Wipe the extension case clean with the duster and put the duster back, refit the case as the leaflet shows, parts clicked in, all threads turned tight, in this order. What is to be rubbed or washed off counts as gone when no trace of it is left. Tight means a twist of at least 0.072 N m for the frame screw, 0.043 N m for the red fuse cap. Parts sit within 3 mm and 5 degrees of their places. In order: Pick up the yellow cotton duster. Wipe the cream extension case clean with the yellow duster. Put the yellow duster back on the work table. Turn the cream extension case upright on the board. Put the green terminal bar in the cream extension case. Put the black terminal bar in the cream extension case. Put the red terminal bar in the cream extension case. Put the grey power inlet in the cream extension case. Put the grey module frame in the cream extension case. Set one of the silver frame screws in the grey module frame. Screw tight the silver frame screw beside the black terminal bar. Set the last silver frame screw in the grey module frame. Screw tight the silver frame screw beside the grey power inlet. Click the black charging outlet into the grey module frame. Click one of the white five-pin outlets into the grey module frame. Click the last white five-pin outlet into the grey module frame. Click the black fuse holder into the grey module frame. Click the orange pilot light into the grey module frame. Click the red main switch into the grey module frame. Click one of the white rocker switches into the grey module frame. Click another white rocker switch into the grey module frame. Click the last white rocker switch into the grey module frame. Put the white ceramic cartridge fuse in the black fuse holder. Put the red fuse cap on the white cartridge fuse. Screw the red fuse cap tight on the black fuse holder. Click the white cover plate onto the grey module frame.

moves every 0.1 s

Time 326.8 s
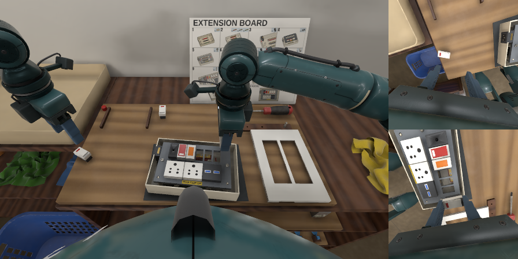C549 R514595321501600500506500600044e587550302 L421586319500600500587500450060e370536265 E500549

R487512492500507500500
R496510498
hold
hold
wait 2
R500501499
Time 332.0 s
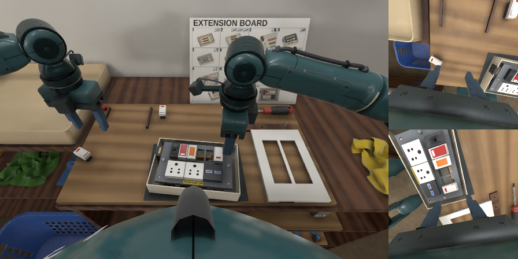C549 R520591320501600501518498598060e589550301 L431590330500600499600500495060e377538277 E500549

R551489501499526500500 L523509525500470500500
R554494501500526500500e542493471 L522509525501470500500e520502524
R554496501500526500500e541492468 L522509524501470500500e523501523
R554495501500526500500 L522509524500471500500
R555496501499525500500 L523510524500471500500
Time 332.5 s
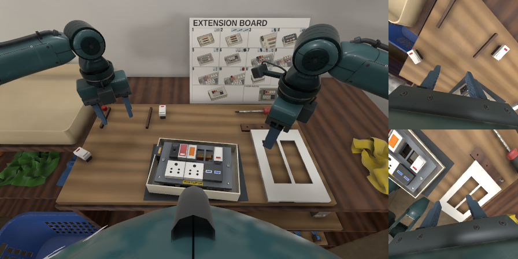C549 R547588320500600501561499579060e610547285 L442595343500600499588500547060e388539290 E500549

R554496500499525500500 L523509525500470500500
R550496501499523500500 L522509525501470500500
R544496500500520499500 L522509525501470500500
R532497501500515499500 L522510524500470500500
R521499501500510500500 L522509525500470500500e531503516
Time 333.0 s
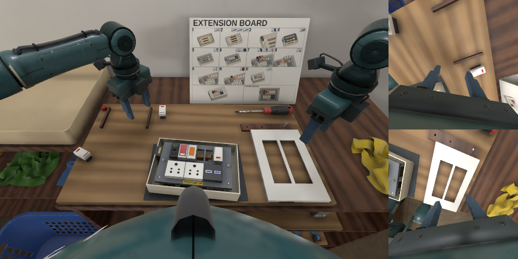C549 R569586321500600500585500553060e622544269 L454600356501600499551500586060e403543300 E500549

R511500501500505500500 L522510525500470501500e533501515
R504500500 L522509525501470501500
L523509524501470500500
L521509523500472500500
L518508519500477500500
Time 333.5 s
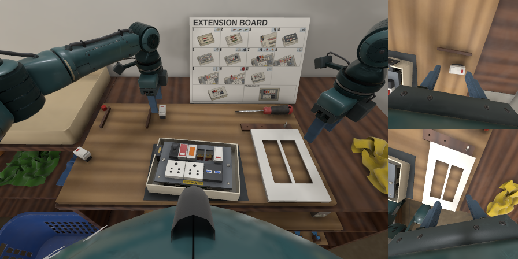C549 R571586321500600500586500551060e623543268 L465605369500600499501501600060e421544307 E500549

L513505514501483500500
L507502508501491500500
L502501503
hold
L500500500500500500500
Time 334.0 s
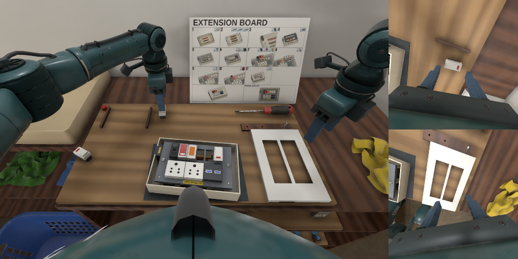C549 R571586321500600500586500551060e623543268 L468606372500600500490500599060e428545308 E500549

L500500500
hold
hold
L498506500500501500500
L497512499501502500500
L497515499
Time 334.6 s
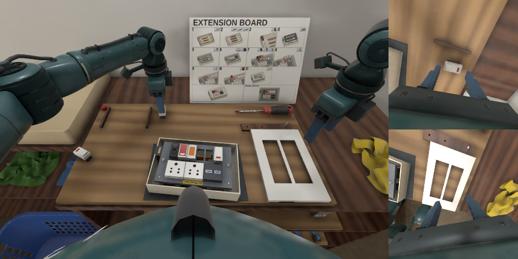C549 R571586321500600500586500551060e623543268 L467609372500600501491499600060e428546308 E500549

L498515499500501500500
L499514500
L500511500
L500506500
hold
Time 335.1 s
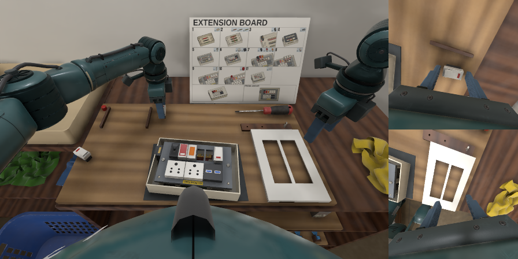C549 R571586321500600500586500551060e623543268 L467614372500600500492500600060e428550307 E500549

L500500500
L500500500500500500460
L500500500500500500460
L500500500500500500460
L500500500500500500460
L500500500500500500490
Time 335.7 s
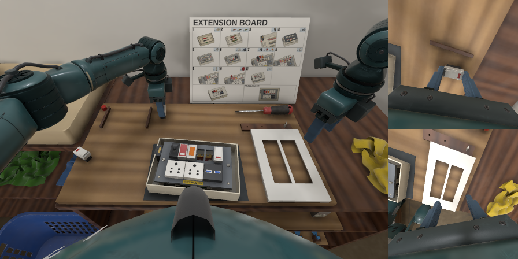C549 R571586321500600500586500551060e623543268 L467614371500600500492500600044e428550307 E500549

L500500500500500500490
L500500500500500500490
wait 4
L500490500
L500479500
L500465500e494479502
L500459498500501500500
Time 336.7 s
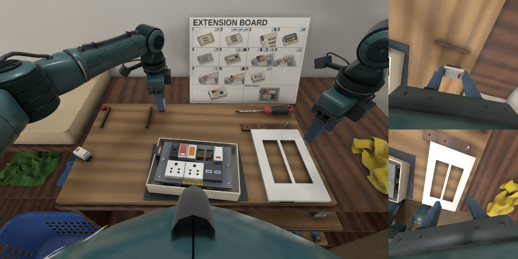C549 R571586321500600500586500551060e623543268 L467604371500600501492499600044e427545308 E500549

L503462495500507500500
L507473491500513500500
L509484488500521500500
L510492486500528500500
L511497485499531500500
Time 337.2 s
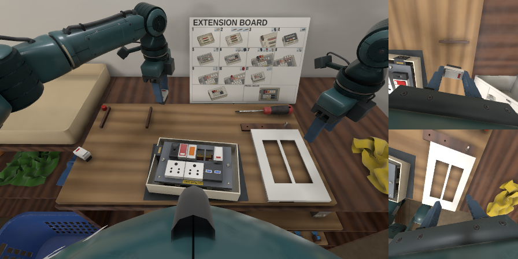C549 R571586321500600500586500551060e623543268 L471593366500600501526499597044e423539308 E500549

L512499484499531500500
L513500483500531500500
L512501483500532500500e496497499
L512500483500532500500
L513500483500531500500
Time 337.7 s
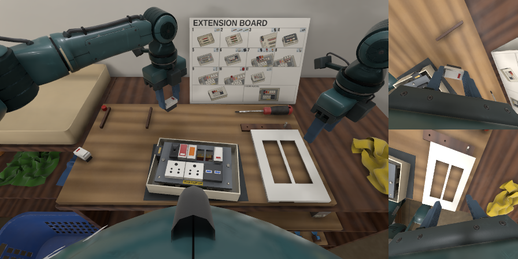C549 R571586321500600500586500551060e623543268 L477593357500600501574500567044e422539307 E500549

L513500483500531500500
L513500483499531500500
L513500483499531500500
L513500483500531500500
L512500483500531499500e500499500
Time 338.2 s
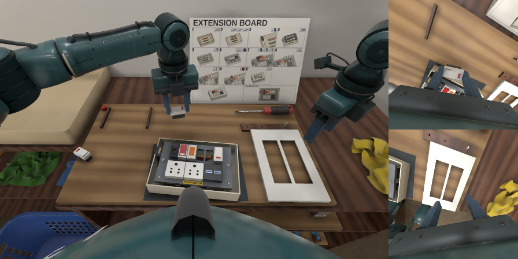C549 R571586321500600500586500551060e623543268 L484594349499600501599500517044e422540307 E500549

L512500483500531499500e500498500
L512500483500531500500e503498501
L513500483500532500500e504500501
L513499483499532500500e505500501
L513500483499531500500e505499501
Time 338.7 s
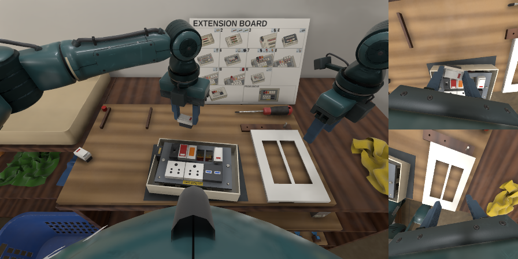C549 R571586321500600500586500551060e623544268 L491594340500600500592500461044e423540308 E500549

L513501483500531500500
L513500483500531500500
L512499483500531500500
L512500483500531500500
L512500483500531500500
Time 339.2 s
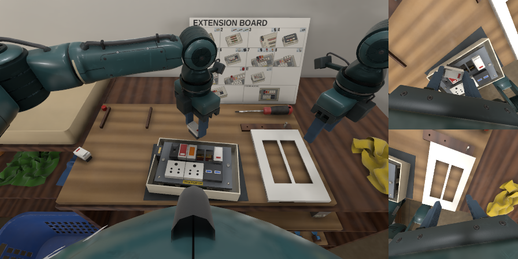C549 R571586321500600500586500551060e623543268 L498594331499600500557501418044e426540308 E500549

L513500483500531500500e507499501
L513500483500532500500e507498501
L513501483499532500500e507497501
L512502485499531500500
L510504487500529499500
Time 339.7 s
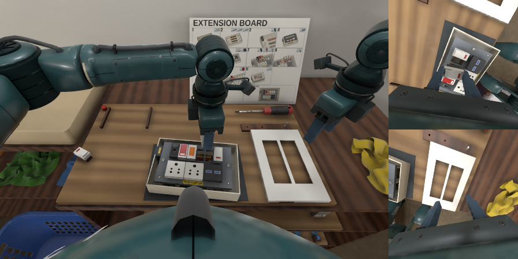C549 R571586321500600500586500551060e623543268 L504594323499600500503500400044e431539309 E500549

L507509490500519499500
L504513494500508500500
L502510498
hold
L500500500
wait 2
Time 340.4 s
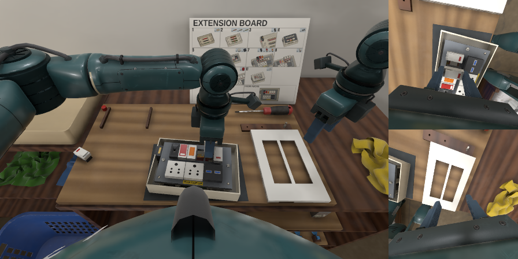C549 R571586321500600500586500551060e623543268 L506598320499600500491500400044e432541309 E500549

L501500500500500495500
L502499500500500490500
L502499501499500487500
L502500501499501487500
L503500500499501488500
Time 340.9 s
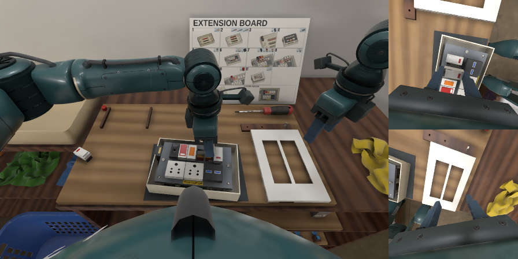C549 R571586321500600500586500551060e623543268 L507598321515599499491501400044e424545307 E500549

L502500500499500490500
L501499500500500494500
hold
hold
hold
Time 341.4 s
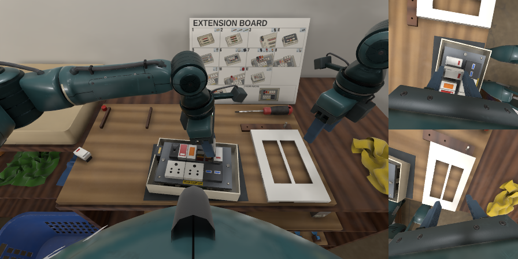C549 R571586321500600500586500551060e623543268 L507598320525597499490502400044e420547306 E500549

hold
L500501501
L500504501
L500506500
L500506500
L500506500
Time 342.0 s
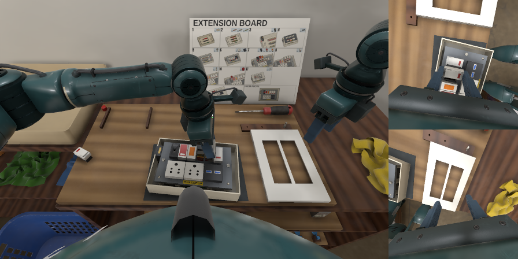C549 R571586321500600500586500551060e623543268 L507600321525597500490502400044e420548306 E500549

L500507500
L500500500
hold
hold
hold
hold
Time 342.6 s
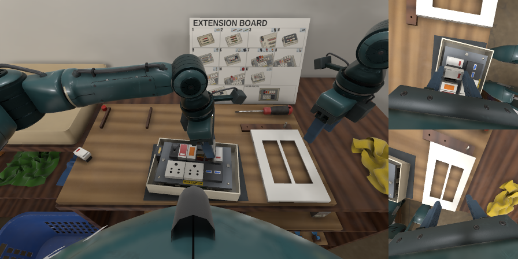C549 R571586321500600500586500551060e623543268 L507600321525597499490502400044e420548306 E500549

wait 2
L500503499
L500505499
L500508499
L500510499
L500500500
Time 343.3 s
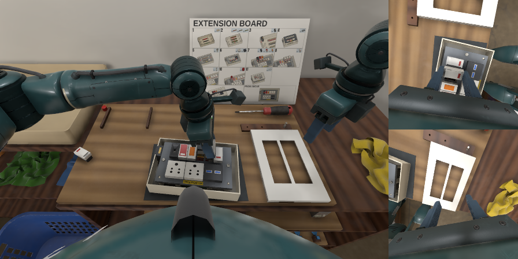C549 R571586321500600500586500551060e623543268 L507600321526597501491503400044e420549306 E500549

L500500500499500501500
hold
hold
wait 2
L500502499
L500504499
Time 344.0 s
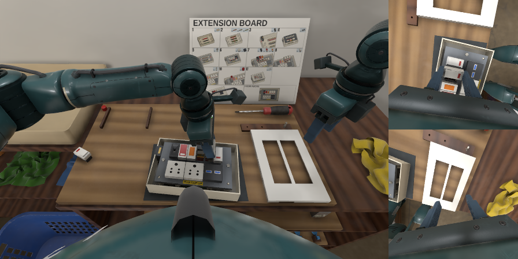C549 R571586321500600500586500551060e623543268 L507600321525597500491503400044e420549306 E500549

L500506499
L500509499
L500511499
L500500500
hold
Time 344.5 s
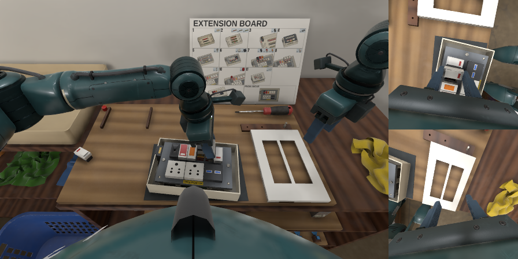C549 R571586321500600500586500551060e623543268 L507600321525597501491503400044e420549306 E500549

hold
hold
hold
hold
L500501499
L500504499
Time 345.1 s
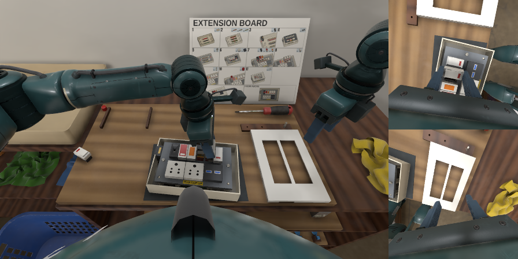C549 R571586321500600500586500551060e623543268 L507600321525597500491503400044e420549306 E500549

L501506499
L501508499
L501510499
L500500500
hold
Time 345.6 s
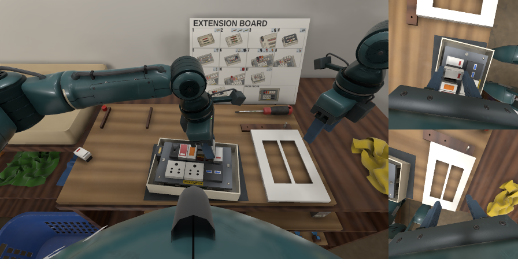C549 R571586321500600500586500551060e623543268 L507600321525597500491502400044e420549306 E500549

hold
hold
hold
hold
L500498499500500503500
L500496499500500507500
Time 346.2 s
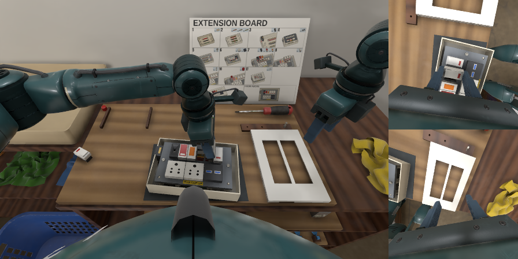C549 R571586321500600500586500551060e623543268 L507600321522598500490502400044e421549306 E500549

L500496499501500511500
L499497499501501513500
L499498500501501513500
L499499500501500511500
L499500500501500507500
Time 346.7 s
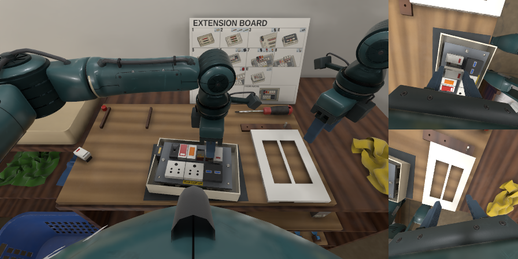C549 R571586321500600500586500551060e623543268 L507599320502600501490501401044e431543309 E500549

L500499500
hold
L500500500
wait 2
L500501500500499500500
L500504501
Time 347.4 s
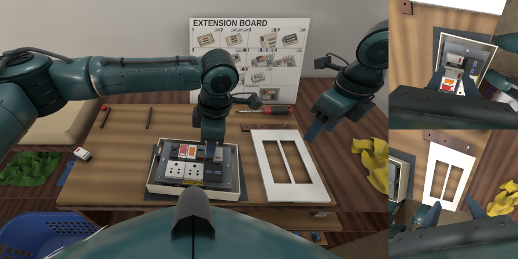C549 R571586321500600500586500551060e623543268 L507599320501600501490501400044e432543309 E500549

L500506501
L500506501
L500506500
L500506500
L500506500
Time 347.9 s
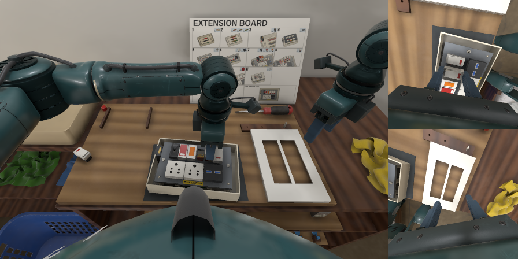C549 R571586321500600500586500551060e623543268 L507602321500600501490501400044e432545309 E500549

L500506500
L500506500
L500506500
L500506500
L500506500
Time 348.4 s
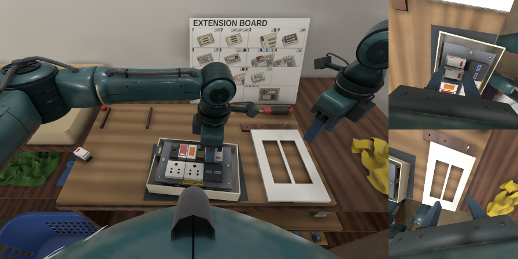C549 R571586321500600500586500551060e623543268 L507605321501600501490501400044e432546309 E500549

L500507500
L500508500
L500498500
hold
hold
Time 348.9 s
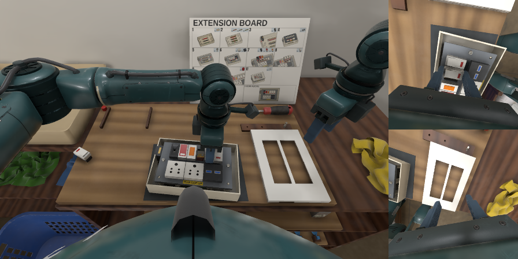C549 R571586321500600500586500551060e623543268 L507605321501600501490501400044e432547308 E500549

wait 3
L500502500
L500505500
L500508500
L500510500
L500510500
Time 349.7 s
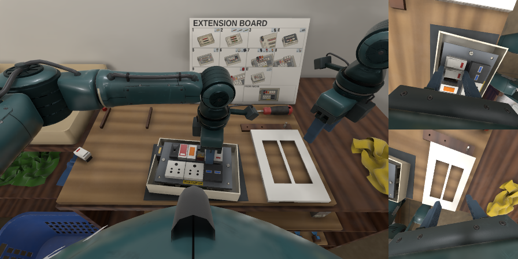C549 R571586321500600500586500551060e623543268 L507607321501600502490502400044e433548309 E500549

L500512500
hold
L500507500
L500502500
L500496500
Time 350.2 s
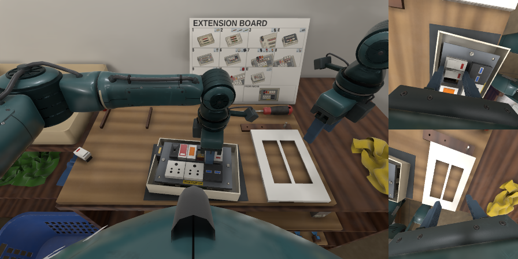C549 R571586321500600500586500551060e623543268 L507608321500600502490502400044e433548308 E500549

L500495500
hold
hold
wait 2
L500500500
L501501500500500500510
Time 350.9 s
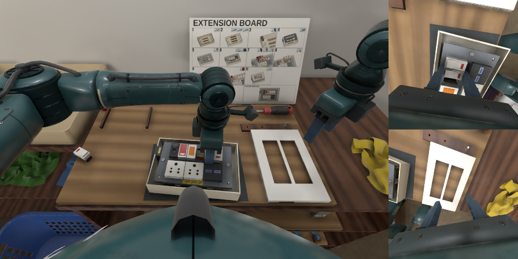C549 R571586321500600500586500551060e623543268 L507607321501600501490501400045e432548308 E500549

L501501500500500500504
L500499500
L499492501
L496484501500499500511
L485479501500495500500
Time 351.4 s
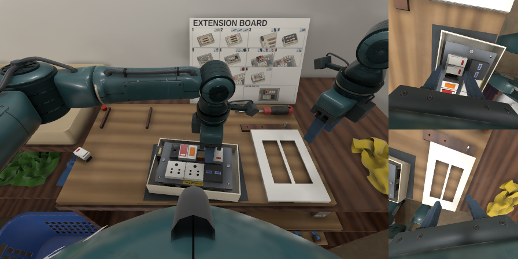C549 R571586321500600500586500551060e623543268 L506603321501600501492501400057e432546308 E500549

L472480501500489500500
L458487502500484500500
L450496503500482500500e454496489
L447501503499481500500e452497485
L447501503499480501500
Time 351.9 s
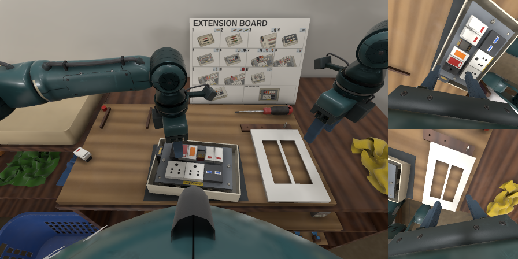C549 R571586321500600500586500551060e623544268 L482599322501600501521501402059e412543304 E500549

L446500503499480501500
L446500503500480500500
L446500503500480500500
L447500503499480500500
L447500503499481501500
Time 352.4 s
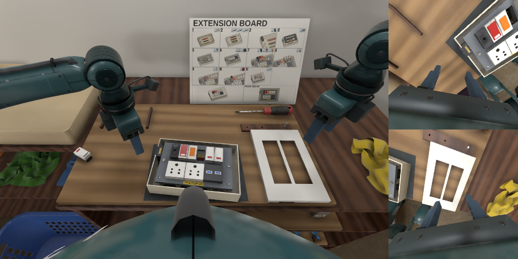C549 R571586321500600500586500551060e623543268 L454598323501600501555500416059e389543290 E500549

L447500503499481501500e469494470
L447500503500480500500e471493468
L447500503500480500500
L446500503500480500500
L448502503499481501500
